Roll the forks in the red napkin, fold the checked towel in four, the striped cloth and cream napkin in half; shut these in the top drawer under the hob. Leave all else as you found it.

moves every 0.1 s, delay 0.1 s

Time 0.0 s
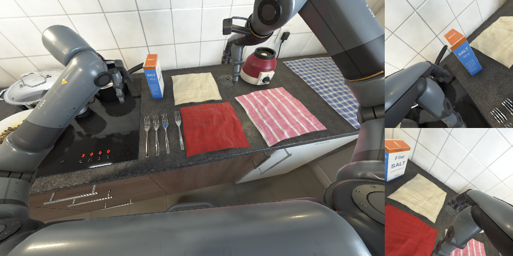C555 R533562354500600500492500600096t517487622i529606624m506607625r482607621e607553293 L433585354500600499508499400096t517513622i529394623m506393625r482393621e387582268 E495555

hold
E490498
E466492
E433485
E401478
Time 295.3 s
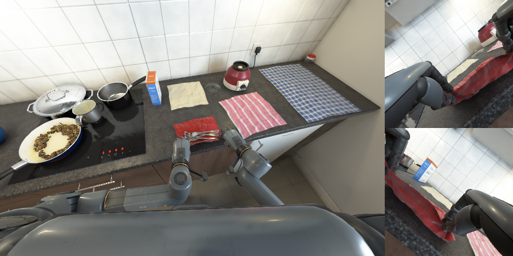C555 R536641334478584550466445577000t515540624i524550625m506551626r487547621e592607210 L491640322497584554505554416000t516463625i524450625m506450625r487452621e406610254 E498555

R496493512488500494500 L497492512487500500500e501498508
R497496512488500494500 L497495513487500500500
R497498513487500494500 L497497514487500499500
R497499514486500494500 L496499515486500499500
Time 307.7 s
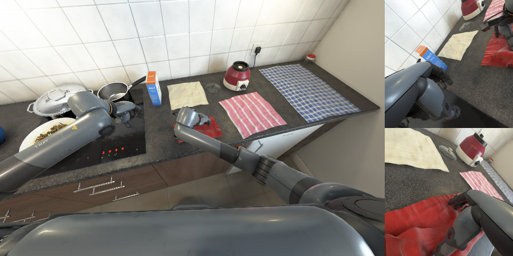C555 R508651355498600497565504576096t517486621i529606623m506607624r482607621e563610281 L433620342500600500470500405050t516486624i527420625m506419625r484420621e376576243 E498555

hold
hold
Rt501503501
R500503500500499500500
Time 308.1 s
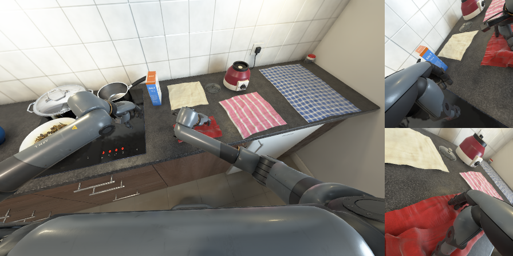C555 R508651356498600497565504576096t517486621i529606623m506607625r482607621e563610281 L433620342500600500470500405050t516486624i527420625m506419625r484420621e376576243 E498555

R498503501500493500500e507497503
R496502502501486499500
R495502503501483499500t501503501 L500500501
R494503503501483500500
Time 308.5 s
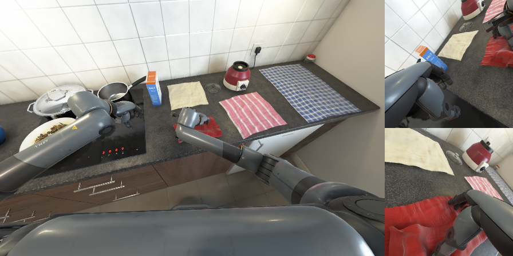C555 R507650356498600497554504584096t517486622i529606623m506607624r482607621e566609282 L433620342500600500470500405050t516486624i527420625m506419625r484420621e376576243 E498555

R494503502501483500500
R494502501500482499500t500504501
R495503501501482499500
R495503501501482500500
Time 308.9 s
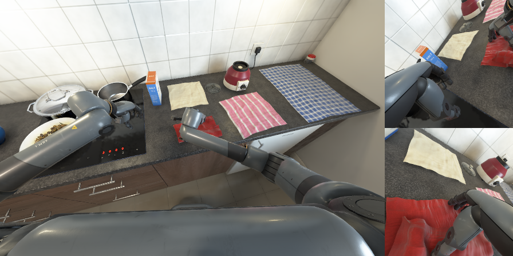C555 R504650357499600496527504596096t518488622i529606623m506607625r482607621e572607283 L433620342500600500470500405050t516486624i527420625m506419625r484420621e376576243 E498555

R496503500501483500500
R496503500501483500500e514493503
R496503499501482500500
R497503499501483499500t499502500
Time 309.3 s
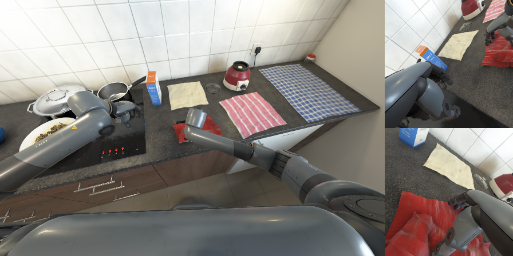C555 R502650357500600496505504600096t518489622i529606623m506607625r482607621e576605284 L433620342500600500470500405050t516486624i527420625m506419625r484420621e376576243 E498555

R498503500501490500500
R500503500500496500500t498503500m500501500
hold
Rt498503500
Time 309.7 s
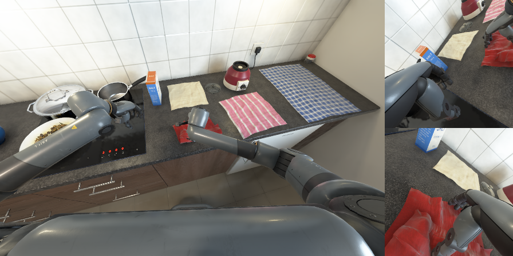C555 R501650357500600496493504600096t518490622i529606623m506607624r482607621e579603284 L433620342500600500470500405050t516486624i527420625m506419625r484420621e376576243 E498555

hold
R501503501501500500500
hold
hold
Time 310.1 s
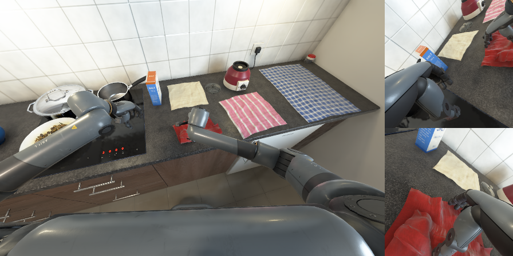C555 R501650357500600496493504600096t517490622i529606623m506607624r482607621e579603284 L433620342500600500470500405050t516486624i527420625m506419625r484420621e376576243 E498555

hold
hold
hold
Rm500499500
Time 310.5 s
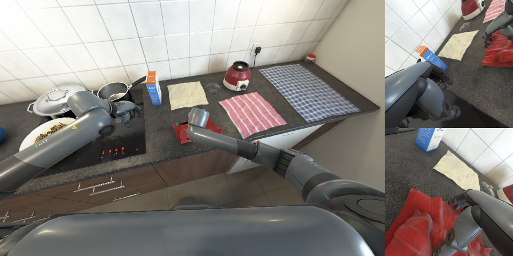C555 R501650357500600496493504600096t517490622i529606623m506607624r482607621e579603284 L433620342500600500470500405050t516486624i527420625m506419625r484420621e376576243 E498555

hold
hold
hold
hold
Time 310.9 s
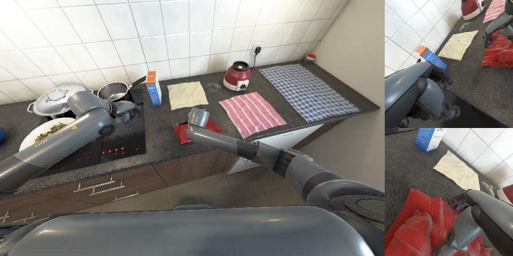C555 R501650357500600496493504600096t517490622i529606623m506607624r482607621e579603284 L433620342500600500470500405050t516486624i527420625m506419625r484420621e376576243 E498555

Rt500502501
Rm500500501
hold
hold
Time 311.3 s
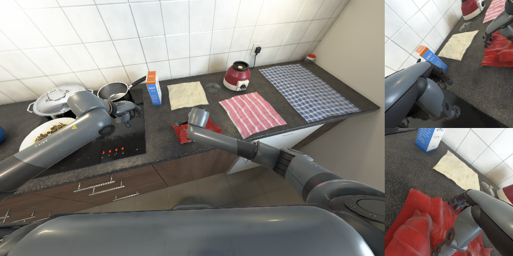C555 R501650357500600496493504600096t517490622i529606623m506607625r482607621e579603284 L433620342500600500470500405050t516486624i527420625m506419625r484420621e376576243 E498555

hold
R501503500t500502500
hold
Rm500500499
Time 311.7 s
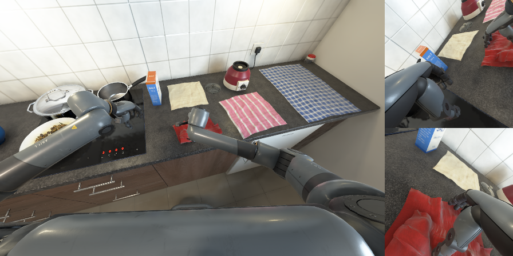C555 R501650357500600497493503600096t517490622i529606623m506607625r482607621e579603284 L433620342500600500470500405050t516486624i527420625m506419625r484420621e376576243 E498555

Rt500503501
hold
hold
hold
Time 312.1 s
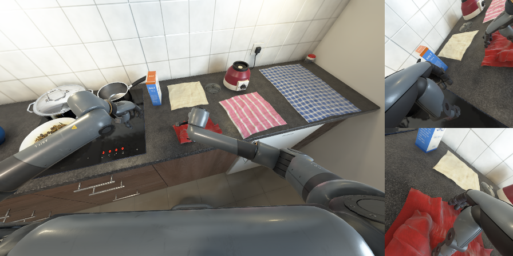C555 R501650357500600496493504600096t517490622i529606623m506607624r482607621e579603284 L433620342500600500470500405050t516486624i527420625m506419625r484420621e376576243 E498555

hold
hold
Rt500502500
hold
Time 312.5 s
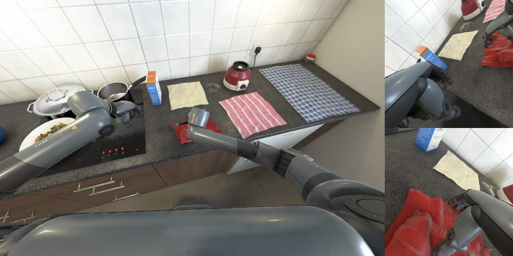C555 R501650357500600496493504600096t517490622i529606623m506607624r482607621e579603284 L433620342500600500470500405050t516486624i527420625m506419625r484420621e376576243 E498555

hold
hold
hold
hold
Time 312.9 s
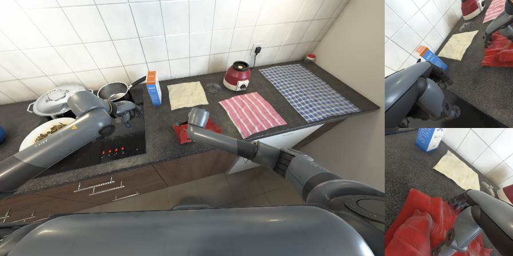C555 R501650357500600496493504600096t517490622i529606623m506607624r482607621e579603284 L433620342500600500470500405050t516486624i527420625m506419625r484420621e376576243 E498555

hold
Rt500503501
hold
R500500500500500500500t500504501i500499500m500499500r500499500
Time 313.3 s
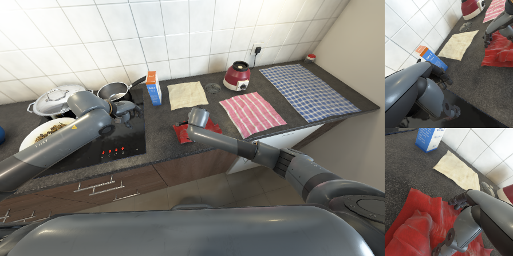C555 R501650357500600496493504600096t517490622i529606623m506607624r482607621e579603284 L433620342500600500470500405050t516486624i527420625m506419625r484420621e376576243 E498555

R499494501499501500500
R499489502498502500500r500499500
R498487501498502500500t500498500
R499488500497502499500i500499500m500499500r500499500
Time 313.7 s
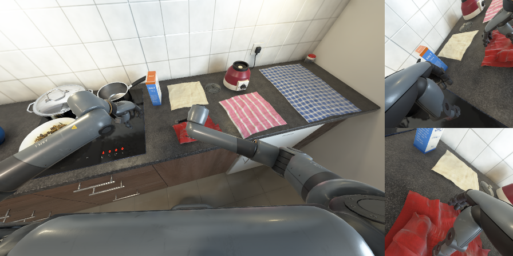C555 R501647357500600493495507600096t517494623i529605623m506606624r482606621e578602285 L433620342500600500470500405050t516486624i527420625m506419625r484420621e376576243 E498555

R499489500497502499500t500496500
R501491501497504500500t500501501i500496501m500495500r500496500
R506493501497510501500
R512495501496515501500t500506501i499494501m500495500r500496500
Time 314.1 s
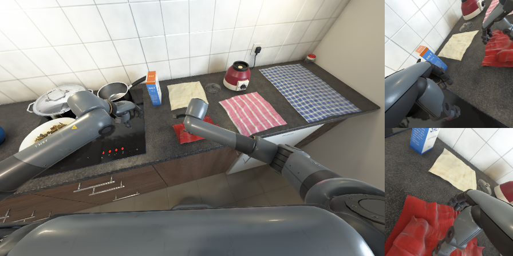C555 R501643357500599489501511599096t517491623i529603624m506603624r482603621e576601287 L433620342500600500470500405050t516486624i527420625m506419625r484420621e376576243 E498555

R517495501496517501500t500506501m500499500r500495500
R521495501496517500500t500514502i499492502m500497501r501493500
R523496501496516500500t499503500i500496500m500495500r500497500e505500498
R523498501496516501500t499502499i500496499m500494500r500495500e505500498
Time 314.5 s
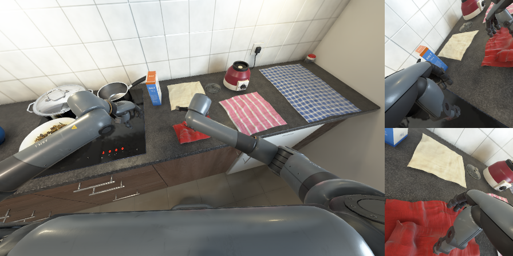C555 R509641357495599484525517595080t517501625i528595626m506599625r483596621e576603286 L433620342500600500470500405050t516486624i527420625m506419625r484420621e376576243 E498555

R522498501496517501500i500499499m500495500r500495500
R518500501497515500500t500502499i500496499m500495500
R513503501498511500500t500504500i499495500m500495500r500495500
R510506501498509500500t500505500i499494500m500495500r500495500
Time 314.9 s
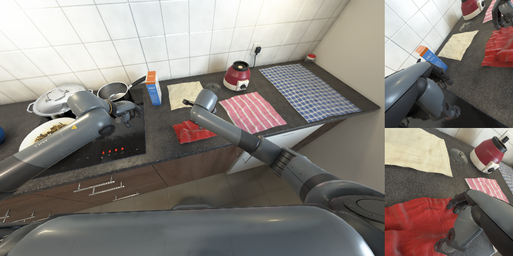C555 R517640358489597480546522586073t517502623i528591624m506592624r483591621e577603285 L433620342500600500470500405050t516486624i527420625m506419625r484420621e376576243 E498555

R509509500499508500500t500506500i500495500m500495500r500495500
R507509500500506500500t500503500i500497500m500499500
R503505500500503500500t501512500i499492500m500496500r500498500
Rt500501500i500499500m500498500
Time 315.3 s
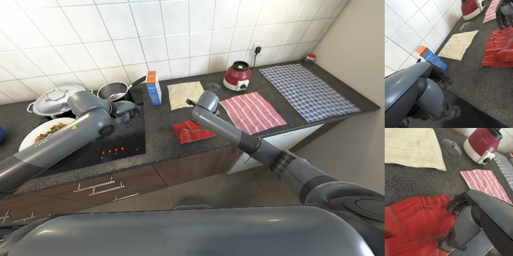C555 R520644358487597480555524580063t517507624i527585624m506588624r484586621e577605283 L433620342500600500470500405050t516486624i527420625m506419625r484420621e376576243 E498555

Rm500498500
R500500500m500499500
R499502499t500498500
R495506496
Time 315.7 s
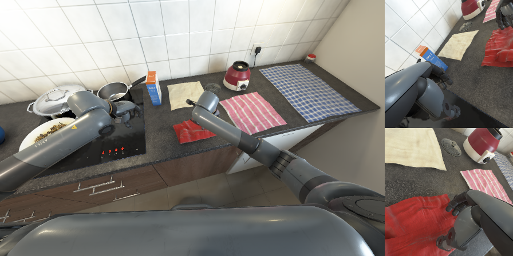C555 R520644358487597480555524580060t517508624i527584624m506585624r484585621e577605283 L433620342500600500470500405050t516486624i527420625m506419625r484420621e376576243 E498555

R493508495
R495508496
R497507497
R498506498
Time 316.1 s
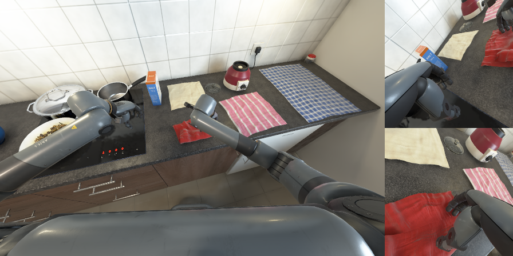C555 R518647356487597480555523580060t517508624i527584624m506585624r484585621e576606282 L433620342500600500470500405050t516486624i527420625m506419625r484420621e376576243 E498555

R500505499
R500503500
R500502500
hold
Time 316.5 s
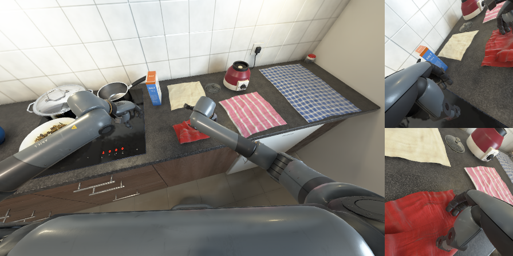C555 R518649356487597481555523580060t517508624i527584624m506585624r484585621e575606282 L433620342500600500470500405050t516486624i527420625m506419625r484420621e376576243 E498555

Ri500501501
hold
Ri500502500m500501500
Ri500502500
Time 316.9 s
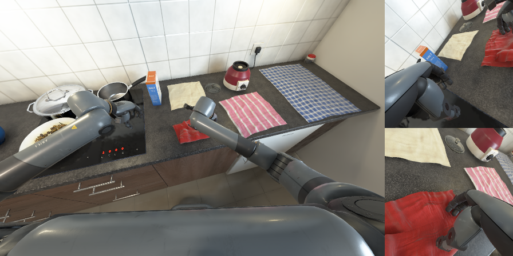C555 R518649356487597481555523580060t517508624i527584625m506585624r484585621e575606282 L433620342500600500470500405050t516486624i527420625m506419625r484420621e376576243 E498555

hold
R498502502499497500500i500503500
R495502507499490500500
R491502511499485501500
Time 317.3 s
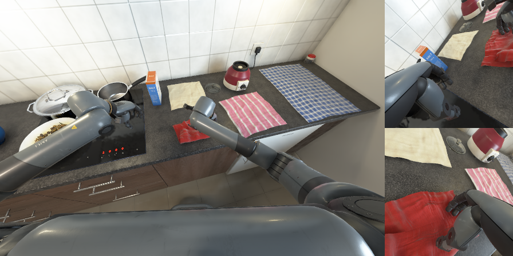C555 R517649357488597480552523582060t517508624i527584625m506585624r484585621e575606282 L433620342500600500470500405050t516486624i527420625m506419625r484420621e376576243 E498555

R490502512499483501500
R489503511499483500500
R489503510499483500500e500491511
R488503509499483501500e500491510
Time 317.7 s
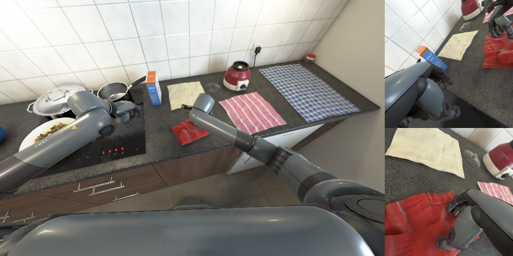C555 R513649362493597478530523592060t517508624i527584625m506586624r484585621e575603286 L433620342500600500470500405050t516486624i527420625m506419625r484420621e376576243 E498555

R488503509499483501500
R488503508499483500500
R487503507499483500500i500503500
R487503507499483500500
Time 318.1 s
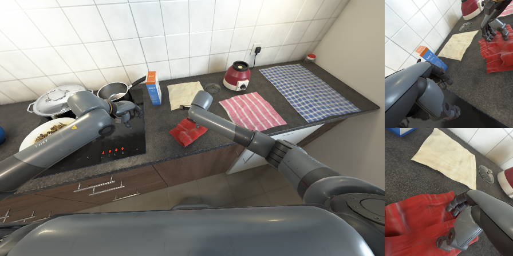C555 R508649365499597477506523597060t517508624i527584625m506585624r484585621e574600290 L433620342500600500470500405050t516486624i527420625m506419625r484420621e376576243 E498555

R486503506500483500500i500504501
R489503504499486500500
R494503501499492501500
hold
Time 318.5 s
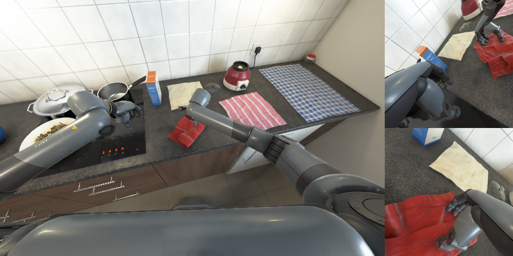C555 R503648368504597477485523596061t517508624i527585625m506586624r484585621e572597293 L433620342500600500470500405050t516486624i527420625m506419625r484420621e376576243 E498555

R500504500499500500500
Ri500503499
hold
R498503500499497499500
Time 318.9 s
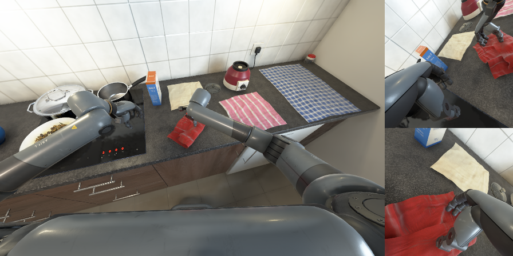C555 R503648368504597478485523596061t517508624i527585625m506586624r484585621e572597293 L433620342500600500470500405050t516486624i527420625m506419625r484420621e376576244 E498555

R492503501499490500500i500503500
R487503502499485500500
R486502502499483499500
R486502502499483499500i500502500
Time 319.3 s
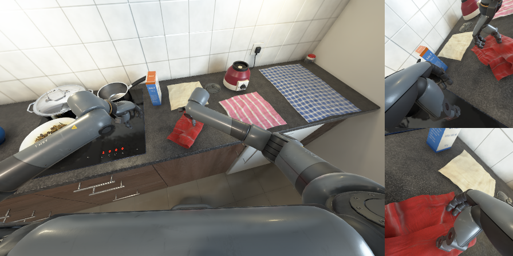C555 R499648369508597479467523592061t517508624i527586625m506586624r484585621e570595296 L433620342500600500470500405050t516486624i527420625m506419625r484420621e376576243 E498555

R486503501499483500500
R487503499499483500500
R487502498499483500500i500502500
R487503498499483500500
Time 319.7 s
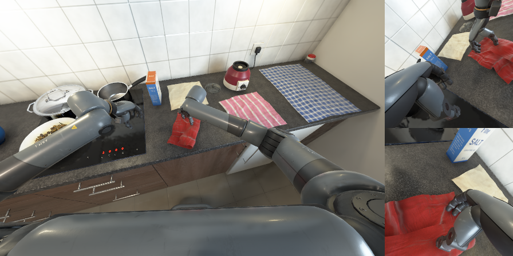C555 R494648369513597481448523582061t517508624i527585625m506586624r484585621e568593298 L433620342500600500470500405050t516486624i527420625m506419625r484420621e376576243 E498555

R487503497499482500500
R488502496499482499500
R488502496499483499500
R489503495499483500500e493492507
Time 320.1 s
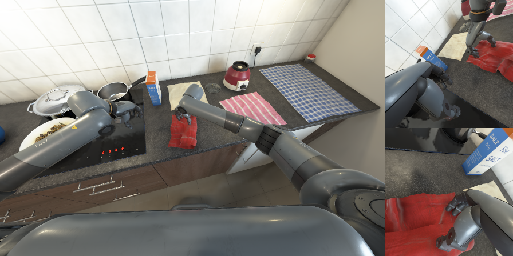C555 R489648368518597485428523566061t517508624i527585624m506586624r484585621e565591300 L433620342500600500470500405050t516486624i527420625m506419625r484420621e376576243 E498555

R491503494499483500500
R493502492499483499500
R494502490499483499500i500502501
R495503490499483500500
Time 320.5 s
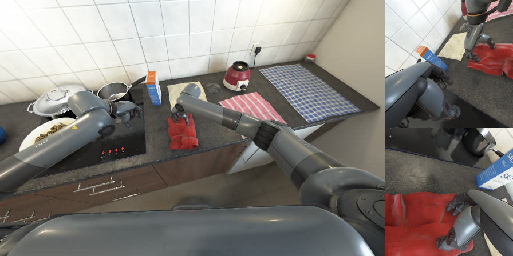C555 R485649366521597489414523546061t517508624i527585624m506585624r484585621e562588302 L433620342500600500470500405050t516486624i527420625m506419625r484420621e376576243 E498555

R496503490500483500500
R497503489500483499500
R497503489499483499500
R498503490499486499500
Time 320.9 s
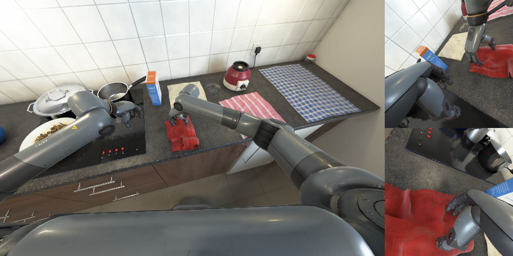C555 R483648362522597495405523523061t517508624i527585625m506585624r484585621e562588303 L433620342500600500470500405050t516486624i527420625m506419625r484420621e376576243 E498555

R499503494499492499500
Ri500502499
hold
hold
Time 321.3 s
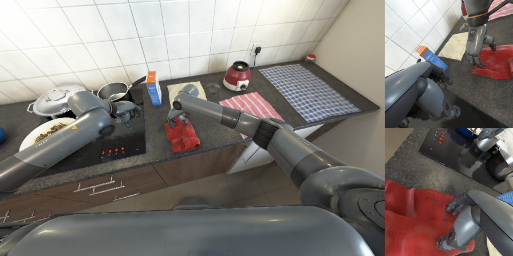C555 R482649360523597497404523514061t517508624i527585625m506585624r484585621e562587303 L433620342500600500470500405050t516486624i527420625m506419625r484420621e376576243 E498555

Ri500502500
R501502502500501499500
R500502507500503499500m500499500
R498502511500504499500
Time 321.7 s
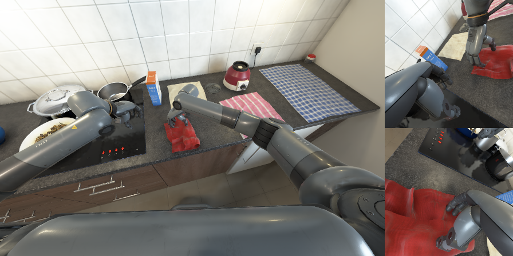C555 R482649361523597497404523515061t517508624i527585624m506585624r484585621e561587303 L433620342500600500470500405050t516486624i527420625m506419625r484420621e376576243 E498555

R497502513500505499500
R497502512500504499500
R495502511
R493502509
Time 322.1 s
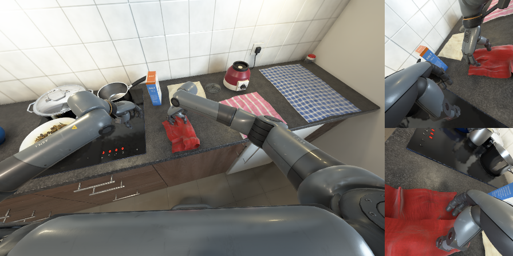C555 R481649365523597495405523520060t517508624i527585624m506585624r484585621e557586304 L433620342500600500470500405050t516486624i527420625m506419625r484420621e376576243 E498555

R491502508
R490502503500498499500i500502501
R489502497500495499500i500503501m500501500
R489502491500492500500
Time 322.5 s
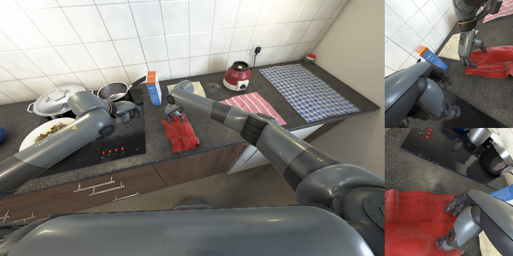C555 R476648367523597496405524518059t517508624i527583625m506584624r484585621e551584305 L433620342500600500470500405050t516486624i527420625m506419625r484420621e376576243 E498555

R490502486500491500500
R491502484500490499500i500504500
R492503485500488499500i500504499
R492503485500486499500
